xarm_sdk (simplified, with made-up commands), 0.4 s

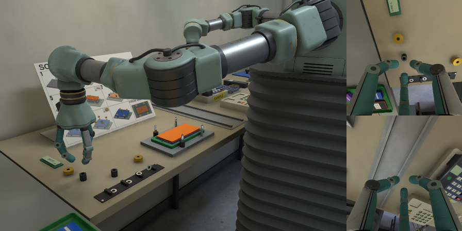R 542 -211 919, 0 0 -100, -24 -97 0, 25, tips 0 -20 147, 18 10 147, -18 10 146. L 530 495 873, -1 0 -100, 20 -98 0, 29, tips 0 23 147, 19 -11 147, -19 -11 147. Base. Camera -4 975 1229, 45 -83 -34, -88 -48 0
right.set_servo_cartesian([542.3, -211.4, 918.8, -179.8, 0.1, -13.6])
right.set_gripper_position(150)
right.move_thumb(0.0, -20.4, 146.7)
right.move_index(18.1, 10.3, 147.1)
right.move_middle(-17.8, 9.7, 146.5)
left.set_servo_cartesian([529.8, 495.5, 872.5, 179.9, 0.4, 11.3])
left.set_gripper_position(171)
left.move_thumb(0.0, 22.6, 146.8)
left.move_index(19.1, -11.2, 146.5)
left.move_middle(-19.1, -11.0, 146.7)
base.move(0.0, 0.0, 0.0)

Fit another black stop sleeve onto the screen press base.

right.set_servo_cartesian([541.5, -211.5, 919.9, -179.8, 0.1, -13.6])
right.set_gripper_position(151)
right.move_thumb(0.0, -19.7, 146.6)
right.move_index(17.9, 9.8, 147.1)
right.move_middle(-17.9, 9.5, 146.5)
left.set_servo_cartesian([531.6, 495.7, 860.7, 180.0, 0.0, 11.3])
left.set_gripper_position(174)
left.move_thumb(0.0, 22.7, 146.2)
left.move_index(19.3, -11.5, 146.6)
left.move_middle(-19.5, -11.1, 146.8)
base.move(0.1, 0.0, 0.0)
